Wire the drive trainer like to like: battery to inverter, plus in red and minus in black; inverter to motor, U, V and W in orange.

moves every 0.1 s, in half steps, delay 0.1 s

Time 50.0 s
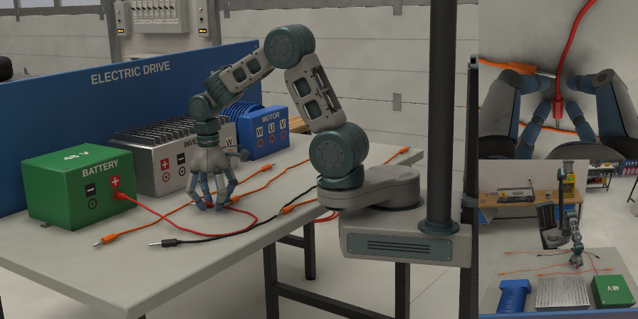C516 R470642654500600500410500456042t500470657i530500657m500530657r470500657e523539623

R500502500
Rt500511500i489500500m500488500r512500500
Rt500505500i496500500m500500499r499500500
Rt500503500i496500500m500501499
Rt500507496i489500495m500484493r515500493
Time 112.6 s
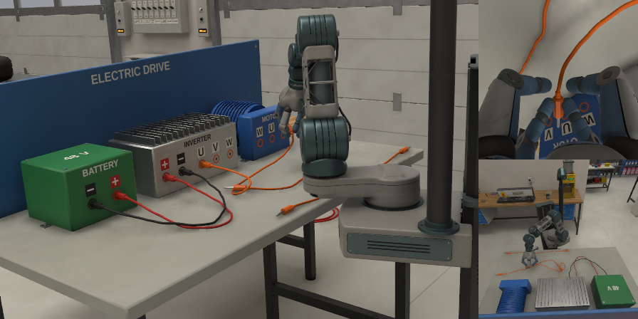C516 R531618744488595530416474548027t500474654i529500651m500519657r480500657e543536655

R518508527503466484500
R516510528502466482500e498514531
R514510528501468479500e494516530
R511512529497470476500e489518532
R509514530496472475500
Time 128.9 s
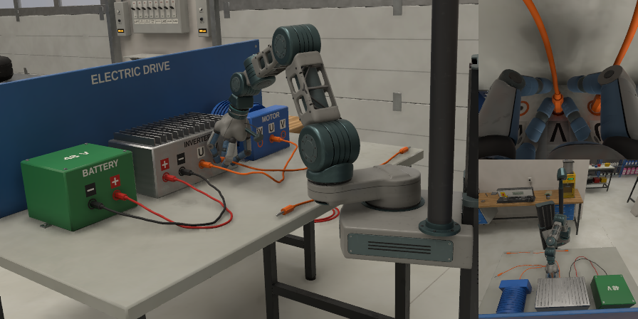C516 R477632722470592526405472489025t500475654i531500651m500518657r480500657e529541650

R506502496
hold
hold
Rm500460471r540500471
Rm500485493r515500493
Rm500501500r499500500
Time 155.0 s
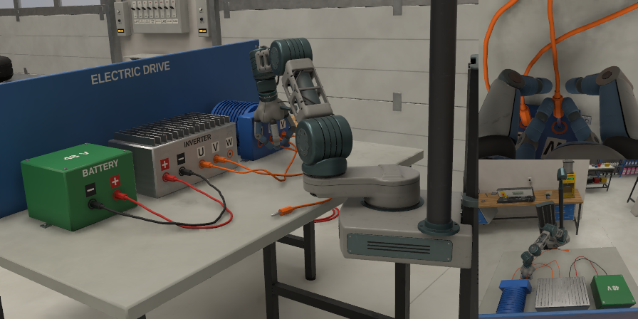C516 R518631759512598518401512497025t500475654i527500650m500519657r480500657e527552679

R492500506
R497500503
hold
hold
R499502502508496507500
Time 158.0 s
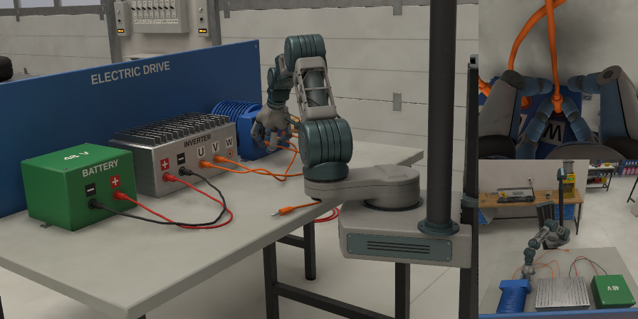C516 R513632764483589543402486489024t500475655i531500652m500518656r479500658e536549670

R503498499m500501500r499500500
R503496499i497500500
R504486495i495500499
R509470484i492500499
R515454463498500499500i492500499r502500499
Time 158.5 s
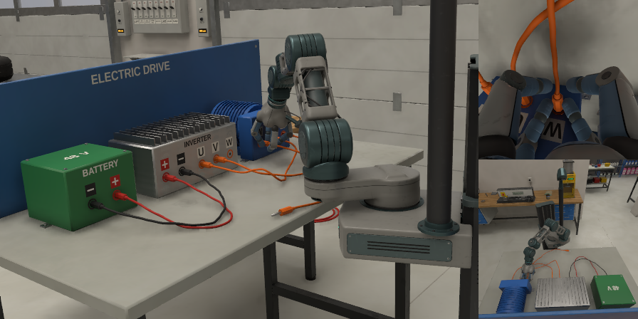C516 R513630763483589542402487488027t500475655i528500652m500521657r476500658e536548669

R518446434494496500500t500498501i498500502m500508500r493500499
R516446413491490497500t500496502i503500504m500510500
R516454400487484496500t500496502i506500505
R513466392485478493500t500497501i505500503r497500500
R512474388488474492500t500498501i504500502m500502501
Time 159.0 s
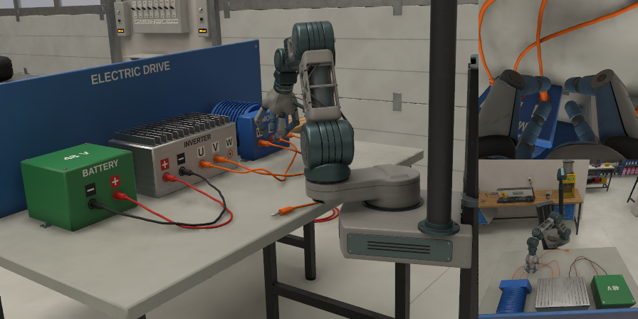C516 R518618743482592535402488481039t500472657i527500656m500529657r470500657e540540654

R509478385492470491500
R507482384494468492500
R507486384496466492500i501500501
R507488384498466493500
R505490384500464494500
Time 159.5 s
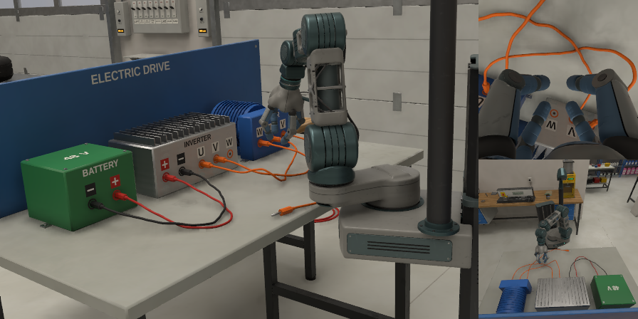C516 R520613713480594526410493456042t500470658i530500657m500530658r470500657e544534630

R503494383500462494500
R503496383500460494500e527498406
R505496384498460493500
R505498384497460495500
R502500387499460496500
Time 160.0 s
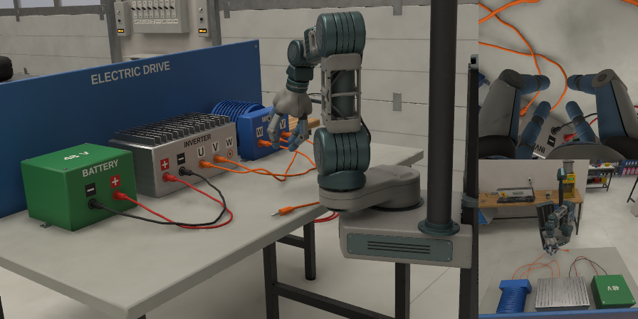C516 R522611683477595520430498429042t500470658i531500658m500530658r470500657e550532605

R502502387499460496500
R504504387499460497500
R503506391499460497500
R502508393499460497500
R502510393499460497500
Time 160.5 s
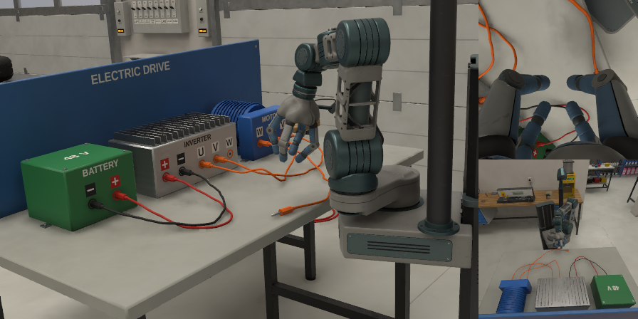C516 R522612654473596512459500409042t500470658i531500658m500530658r470500657e558535582

R501512397498460499500e561512444
R501514414500466500500e573506463
R501518439500476500500e571500484
R499514464500486500500e549496497
R499508485
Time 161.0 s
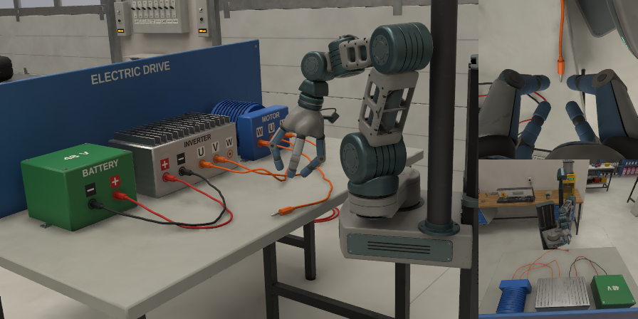C516 R523616632471596505487501401042t500470658i531500658m500530658r470500657e574538569

hold
hold
hold
R499510510500502494500
R497522520498502487500
R496534526495504477500
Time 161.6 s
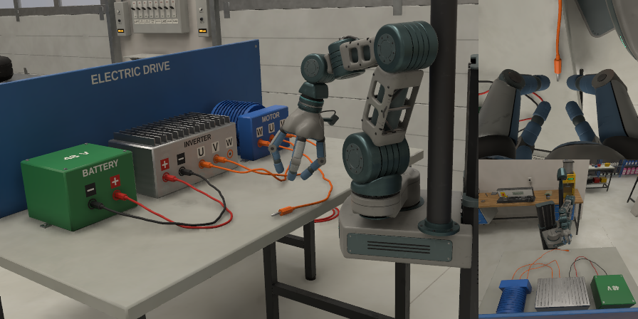C516 R523617632473596505487501401042t500470658i531500658m500530658r470500657e576537571

R496544526493504470500
R496560524494506468500
R495574522497506472500
R497574514498504480500
R500564506e471496549
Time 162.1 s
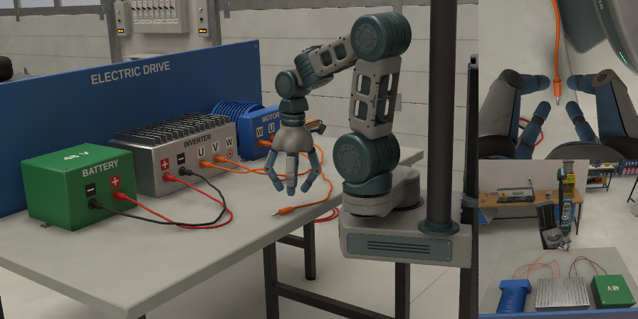C516 R522630638497600500483499401042t500470658i531500658m500530658r470500657e567533589

R501548503e487500532
R502534501e496502520
R500518500
hold
Rt500499500
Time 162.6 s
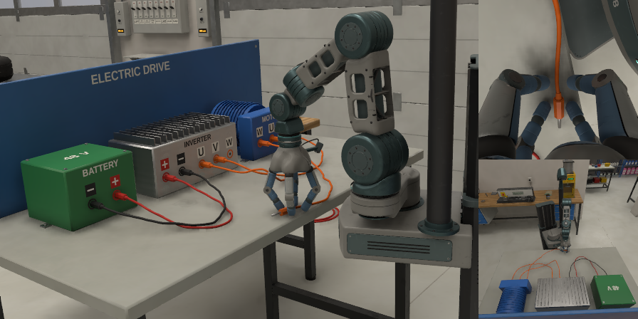C516 R522642639500600500483500401042t500470657i531500658m500530658r470500657e562533598

hold
hold
Rt500512500i488500500m500487500r512500500
R499502502
Rt500512500i488500500m500488500r512500500
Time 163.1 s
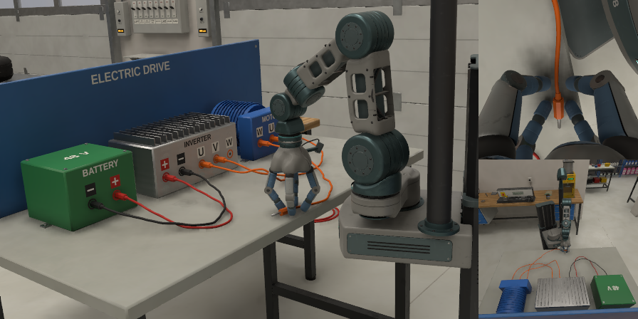C516 R522642639500600500483500401030t500476658i525500658m500525658r475500658e562533598

Rt500510494i482500490m500482490r518500490
Rt500525484i462500474m500459472r541500473
Rt500530479i459500465m500450460r548500461
Rt500530479i459500463m500449456r550500457
hold
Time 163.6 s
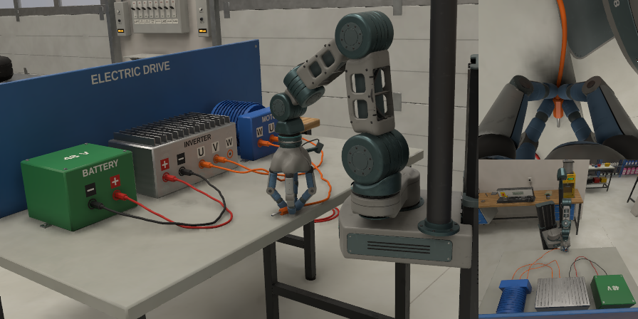C516 R522642639500600500483500401014t500487654i512500654m500520657r480500657e562533598

Ri460500464
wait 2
Rt500498497i495500494
Rt500488496i509500499
Rt500488496
Rt500486501i509500499m500450457
Rt500495504i509500499
Rt500500503i509500499
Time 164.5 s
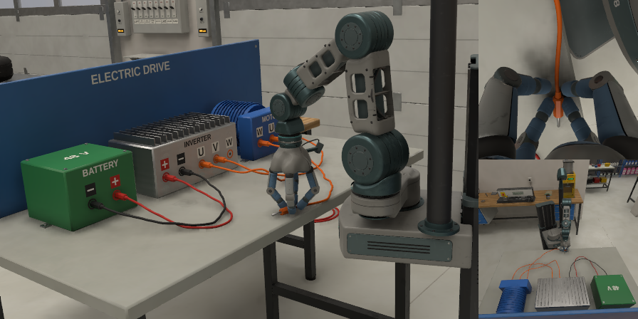C516 R522642639500600500483500401029t500472652i521500652m500520657r480500657e562533598

hold
hold
hold
R491484508
R481464519502500501500
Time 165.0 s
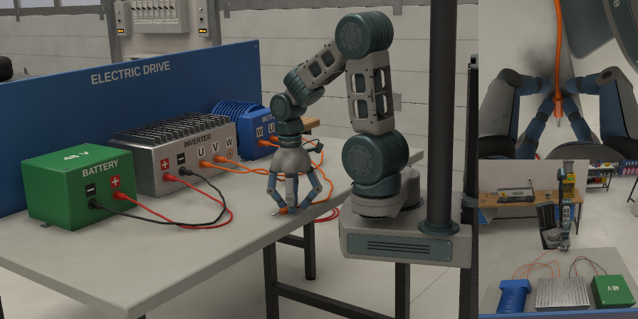C516 R522642639500600500483500401027t500473654i528500651m500520657r480500657e562533598

R470442539503500505500
R468430552503502511500
R468430565506510519500
R471438568508518526500
R477450568508524526500
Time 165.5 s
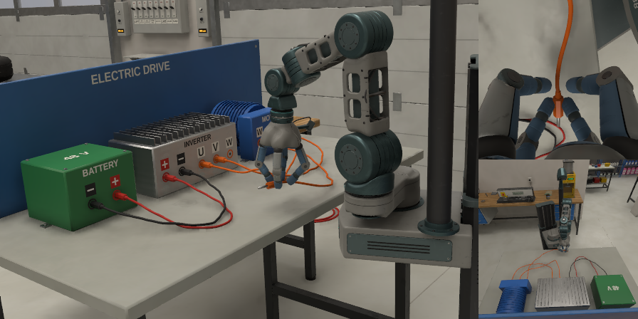C516 R514626651490599504478502402027t500473654i528500651m500520657r481500657e561533597

R482462568507528523500
R484472566504534518500
R486476567502536513500
R487482565499538508500
R487486563498538506500
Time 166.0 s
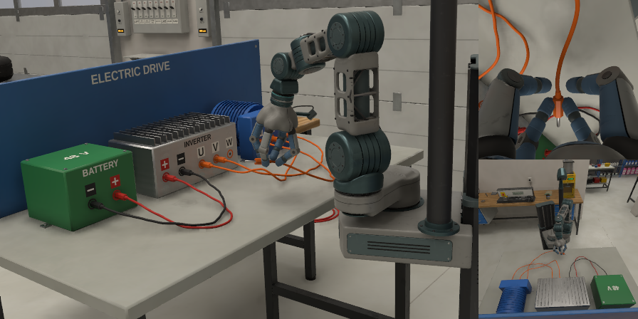C516 R509617669476596513452500413027t500473654i528500651m500520657r481500657e557532599

R490490562496538505500
R492494563496538507500
R492498561494538506500
R493500559494540504500
R493502559496540505500
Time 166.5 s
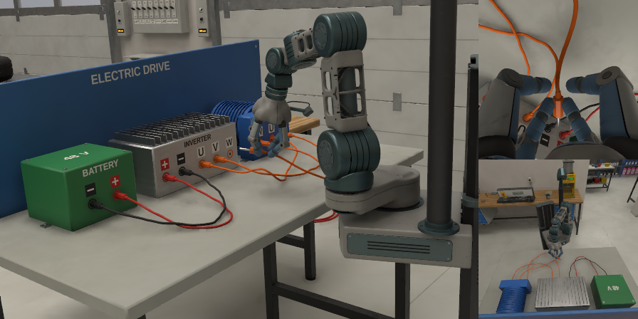C516 R507616685477596516425493434027t500473654i528500651m500520657r481500657e550533610

R492506561496538505500
R492508563494538504500
R492512563493538502500
R492514563492536497500
R492518561489534490500
